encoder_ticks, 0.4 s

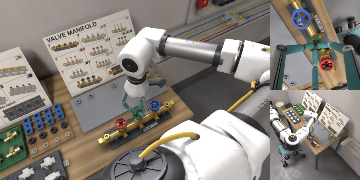R joints 54 80 -67 121 -102 83 91, 351 -325 126, 0 0 -100, -64 77 0, 10, tips 0 -10 199, 11 7 199, -9 6 199. Torso joints 512. Base. Camera 10 -193 769, 55 -20 -81, -38 -92 -3
2658,2954,1288,3426,885,2987,3087,10,0,-10,199,11,7,199,-9,6,199,512,0,0,2048

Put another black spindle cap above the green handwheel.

2657,2954,1288,3426,885,2987,3099,11,0,-11,199,12,8,199,-10,7,199,512,0,0,2048
